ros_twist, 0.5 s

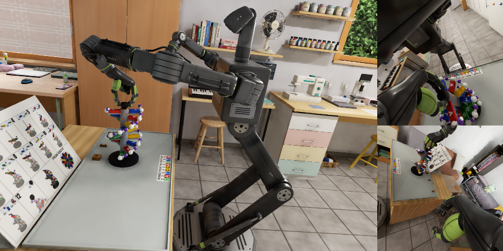R 359 -334 307, 0 0 -100, 71 70 0, 32, tips 15 23 124, 24 70 126, 6 70 125, -10 40 66, -21 39 60. L 491 167 261, -1 0 -100, 94 35 -1, 24, tips 14 -27 124, 24 -65 125, 5 -65 125, -10 -43 56, -22 -41 51. Base. Camera 322 1056 547, -9 -92 -37, -99 5 11

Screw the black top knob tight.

right_twist: {linear: {x: 0.000, y: 0.001, z: 0.000}, angular: {x: 0.00, y: 0.00, z: 0.00}}
right_gripper: {position: 0.032}
right_thumb: {thumb_x: 0.000, thumb_y: 0.000, thumb_z: 0.000}
right_index: {index_x: 0.000, index_y: 0.000, index_z: 0.000}
right_middle: {middle_x: 0.000, middle_y: 0.000, middle_z: 0.000}
right_ring: {ring_x: 0.000, ring_y: 0.000, ring_z: 0.000}
right_little: {little_x: 0.000, little_y: 0.000, little_z: 0.000}
left_twist: {linear: {x: -0.002, y: 0.001, z: 0.000}, angular: {x: 0.01, y: 0.00, z: 1.73}}
left_gripper: {position: 0.039}
left_thumb: {thumb_x: 0.000, thumb_y: 0.021, thumb_z: 0.001}
left_index: {index_x: 0.000, index_y: -0.019, index_z: 0.000}
left_middle: {middle_x: 0.001, middle_y: -0.022, middle_z: 0.002}
left_ring: {ring_x: 0.000, ring_y: 0.005, ring_z: 0.012}
left_little: {little_x: -0.001, little_y: 0.002, little_z: 0.009}
cmd_vel: {linear: {x: 0.000, y: 0.000}, angular: {z: 0.000}}
